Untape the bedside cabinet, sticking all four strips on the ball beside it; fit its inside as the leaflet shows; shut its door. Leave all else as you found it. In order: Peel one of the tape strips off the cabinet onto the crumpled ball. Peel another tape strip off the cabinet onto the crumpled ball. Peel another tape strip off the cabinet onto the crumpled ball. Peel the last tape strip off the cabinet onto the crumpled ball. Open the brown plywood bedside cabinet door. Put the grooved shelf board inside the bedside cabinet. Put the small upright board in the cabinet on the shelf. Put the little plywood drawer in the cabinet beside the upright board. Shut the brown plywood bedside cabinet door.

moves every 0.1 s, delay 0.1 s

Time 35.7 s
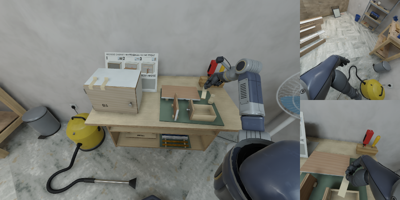C543 R592602386457590506535511593000t515542624i523553625m507552625r490543555l478542551e598598294 L375576257468562572567461563096t515512623i521394624m504394625r487393622l472396602e388574177 E480543

R550513510497504500500
R550513510497504500500
R544515510498504500500
R536515510499503499500
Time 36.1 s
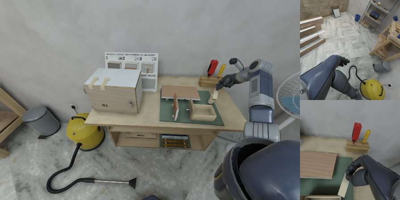C543 R613608391456590504540516590000t515542624i523553625m507552625r490543555l478542551e601590297 L375575257468562572567461563096t515512623i521394624m504394625r487393622l472396602e388574177 E480543

R522510507
R510504503
R502500501t501512496i499494498m498494497
Rt501509497i499495498m499495498
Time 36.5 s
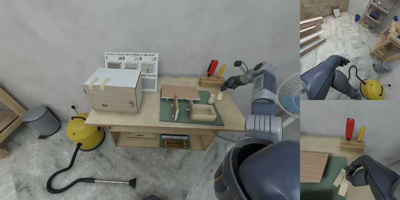C543 R622613394456590504542516589000t515542624i523553625m507553625r490543555l478542551e601584301 L375575257468562572567461563096t515512623i521394624m504394625r487393622l472396602e388574177 E480543

Rm499495498
hold
hold
hold
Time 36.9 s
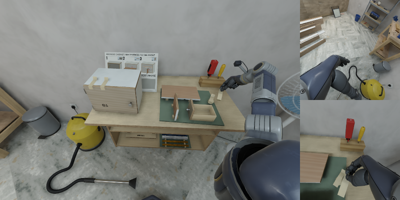C543 R622612394457590504542516589000t515542624i523553625m506553625r490543555l478542551e601584301 L375575257468562572567461563096t515512623i521394624m504394625r487393622l472396602e388574177 E480543

R499499499
R498499499
hold
hold
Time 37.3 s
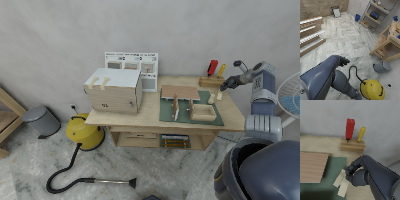C543 R621612394457590504542516589000t515542624i523553625m506553625r490543555l478542551e601584301 L375575257468562572567461563096t515512623i521394624m504394625r487393622l472396602e388574177 E480543

hold
R493509504
R486519509
R486523512
R491520512
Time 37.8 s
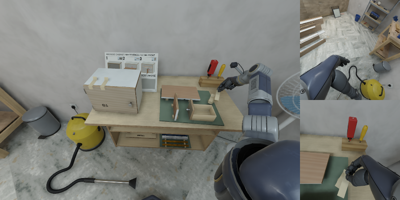C543 R618617396457590504542516589000t515542624i523553625m506553625r490543555l478542551e599586302 L375575257468562572567461563096t515512623i521394624m504394625r487393622l472396602e387574177 E480543

R498517510
R502513508t501507498i499496499m499496498
R503506505t500502499i500499499m500499499
R501500501501501499500t500499500i500501500m500501500
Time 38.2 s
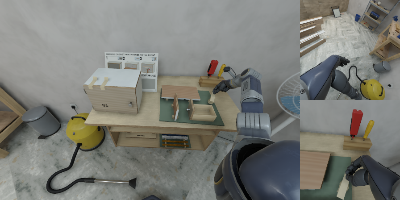C543 R617625401457590504542516589000t515542624i523553625m506553625r490543555l478542551e596585305 L375575256468562572567461563096t515512623i521394624m504394625r487393622l472396602e388574177 E480543

R499498497505501494500t500498500i500502500m500502500
R498499495510501489500t500497500i500503500m500503500e506534474
R496500494512501488500t500496500i500504500m500504500
R496500494512501488500t500488500i500512500m500512500r500498504l500498504
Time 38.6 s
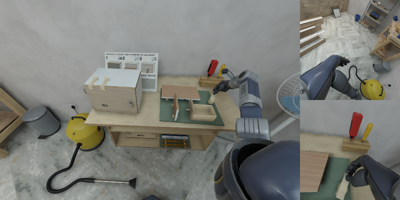C543 R617625401465593511544506590001t515539624i523555625m506555625r490543555l478542551e597592300 L376575256468562572567461563096t515512623i521394624m504394625r487393622l472396602e388574177 E480543

R496500495511501487500t500483500i500516500m500516500r500499503l500499503
R496500495511502487500r500498507l501498506
R496500495512501488500r500499503l500499503
R497500495512501488500r500497504l500500503
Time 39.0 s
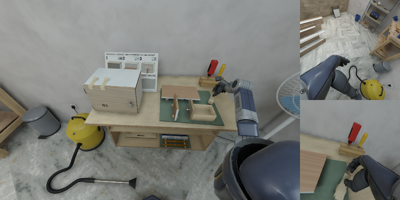C543 R616625400484595528544482588030t515524624i523570625m506570625r490542559l478541554e596605290 L375575257468562572567461563096t515512623i521394624m504394625r487393622l472396602e388574177 E480543

R497501495512501487500r500499503l500500502
R497502495511501488500r500499503
R496503496510501490500
R497504496508501492500r500500502l501500501
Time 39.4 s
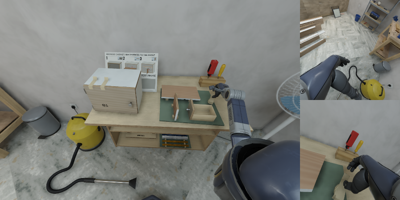C543 R616626399501590545540459582036t515521624i523572625m506572625r490540564l478540558e590615282 L375575257468562572567461563096t515512623i521394624m504394625r487393622l472396602e388574177 E480543

R498507496
R499508497501500499500r500501501
R500505498l500499501
hold
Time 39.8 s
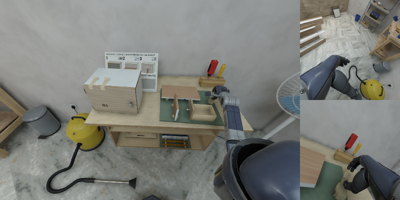C543 R615628398508586551537450578035t515522624i523572625m506572625r490540566l479540559e586620278 L375575257468562572567461563096t515512623i521394624m504394625r487393622l472396602e388574177 E480543

hold
hold
R499487500e505495502
R495474500t500502500i500497500m500496500e507493504
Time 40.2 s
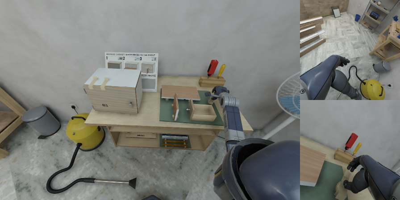C543 R615628398508586551537450578034t515523624i523572625m506572625r490540566l478539559e586620278 L375575257468562572567461563096t515512623i521394624m504394625r487393622l472396602e388574177 E480543

R481468500500500500500t500504500i500496500m500495500
R466471500499499501500
R457472500499499501500t500504500i500496500m500496500
R454473499498499502500t500499500i500501500m501500500
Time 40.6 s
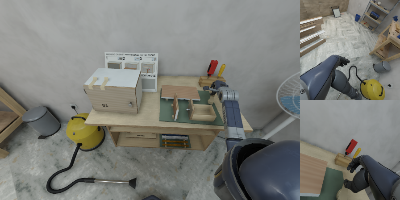C543 R604616398507586550537451579028t515525624i523569625m506567625r490540566l478539559e586618282 L375576257468562572567461563096t515512623i521394624m504394625r487393622l472396602e388574177 E480543

R453476498498498503500t500504499i500498499m500498499r500500499e496496513
R453479497498496503500t500502500i500498500m500499500r500500501e498494514
R452482495497495504500t500505500m500497500r500500499e496494514
R451483494497495505500t501509498i500496500m500495499r500500497l501501498e495494516
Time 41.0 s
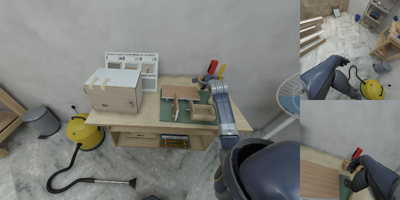C543 R586607398503588548536454581023t515528624i523567625m506566625r490540566l478539559e585617286 L376576257468562572567461563096t515512623i521394624m504394625r487393622l472396602e388574177 E480543

R451483494497494505500t500500501i500499500m500500501r499500500l501500500e495493517
R451485494496494505500m500502501r500500501e494492518
R451485494496494506500m500503501l500500501e492490519
R451484493496494506500e491489520
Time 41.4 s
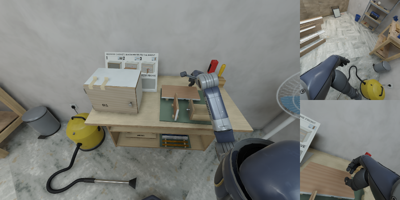C543 R562599395491590543532462587020t515530625i523565625m506565626r490540566l479539559e581613295 L375575257468562572567461563096t515512623i521394624m504394625r487393622l472396602e388573177 E480543

R451484493497494505500e490489521
R451484494497494505500e488488521
R451485494496494505500e486487522
R452485494496494505500e484486522
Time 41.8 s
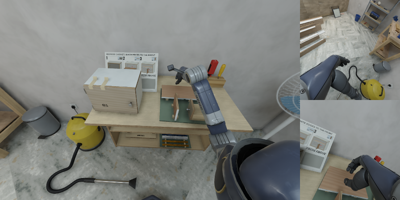C543 R539593392481591537527469591021t515529625i523565625m506565625r490540566l479539559e576608304 L376576256468562572567461563096t515512623i521394624m504394625r487393622l472396602e388574177 E480543

R451485493497494505500e482486521
R451484493497494505500e481485520
R451484494497494505500
R452485494497494505500
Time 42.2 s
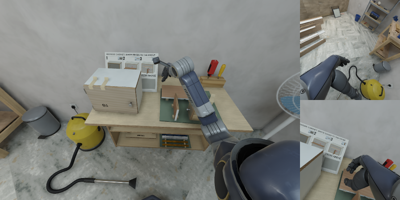C543 R517587389471591530521476595021t515529625i523565625m506565625r490540566l479539559e568601313 L376576256468562572567461563096t515512623i521394624m504394625r487393622l472396602e388574177 E480543

R451486494497494505500
R451488495497495505500
R450491497498497503500e473483514
R449493499499497502500
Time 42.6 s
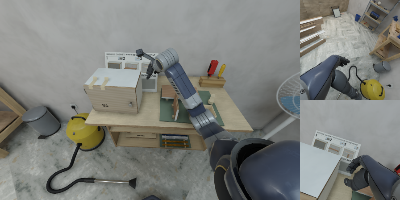C543 R498582387463590523515481597021t515529625i523565625m506565625r490540566l479539559e559597318 L376576256468562572567461563096t515512623i521394624m504394625r487393622l472396602e388574177 E480543

R449495500499498501500
R449497501
R448498501500499500500
R448498501500498501500e466481504
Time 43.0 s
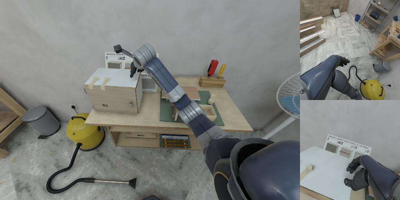C543 R475580387462590520513483598021t515529625i523565625m506565625r490540566l479539559e545589323 L376576256468562572567461563096t515512623i521394624m504394625r487393622l472396602e388574177 E480543

R449497501
R450497501500499500500
R452498501500499500500
R457498501500499501500
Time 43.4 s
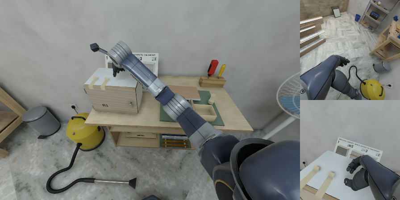C543 R452579388461590519510484598021t515529625i523565625m506565625r490540566l479539559e529580323 L376576256468562572567461563096t515512623i521394624m504394625r487393622l472396602e388574177 E480543

R472498500
R488498500
hold
R502499500
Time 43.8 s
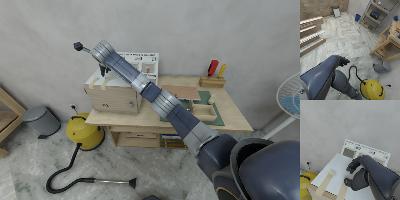C543 R439578389461590518510485598021t515529625i523565625m506565625r490540566l479539559e519574321 L376576256468562572567461563096t515512623i521394624m504394625r487393622l472396602e389574177 E480543

hold
hold
hold
hold
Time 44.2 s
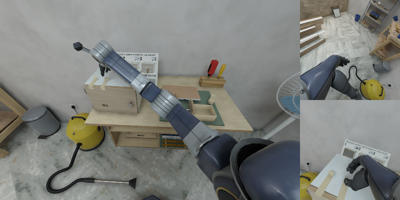C543 R438578389460590518510484598021t515529625i523565625m506565625r490540566l479539559e518574321 L376576256468562572567461563096t515512623i521394624m504394625r487393622l472396602e388574177 E480543

R503500499
R504500499
hold
hold
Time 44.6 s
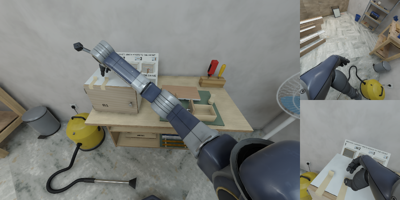C543 R439579388460590518510484598021t515529625i523565625m506565625r490540566l479539559e519575321 L376576256468562572567461563096t515512623i521394624m504394625r487393622l472396602e388574177 E480543

hold
R503511501
R504523502
R504525502
